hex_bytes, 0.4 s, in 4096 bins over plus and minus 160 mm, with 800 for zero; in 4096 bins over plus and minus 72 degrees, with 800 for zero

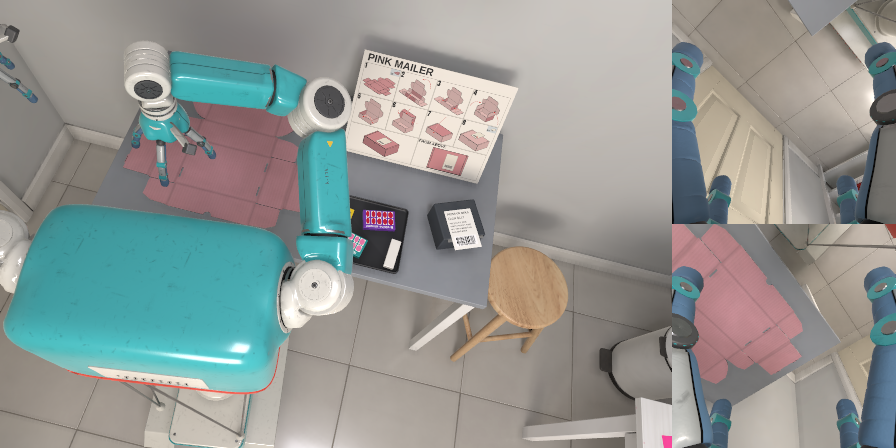R -227 839 533, 0 100 0, -100 0 10, 126, tips 0 -73 123, 72 0 123, 0 72 123, -72 0 123. L -593 856 652, 1 100 -1, 99 -1 -11, 126, tips 0 73 123, 73 0 123, 0 -73 123, -73 0 123. Base. Camera 1256, 9 90 42, 99 -10 0

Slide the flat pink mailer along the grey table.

7F280080480080080000080080080080080080080080080080080080080C7FC80780080080000080080080080080080080080080080080080083083077D
